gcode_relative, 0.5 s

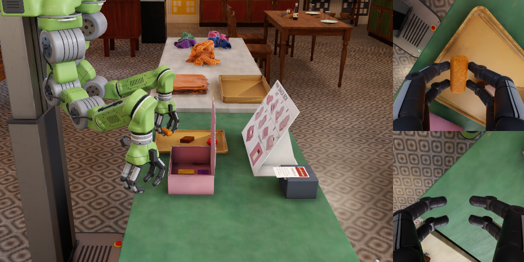R 366 -502 160, 0 0 -100, 64 76 0, 34, tips 18 -25 131, 18 25 130, -18 25 131, -18 -25 131. L 382 171 58, 1 0 -100, 78 62 0, 27, tips 19 22 146, 18 -21 146, -18 -22 146, -18 21 146. Base. Camera 515 -1589 797, 0 92 -39, 100 0 1

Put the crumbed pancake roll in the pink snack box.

T1 G91 G1 X0.0 Y0.0 Z0.0 A0.0 B0.0 C0.0 S33.6
T2 G91 G1 X0.1 Y0.1 Z56.2 A0.0 B0.0 C0.0 S12.1
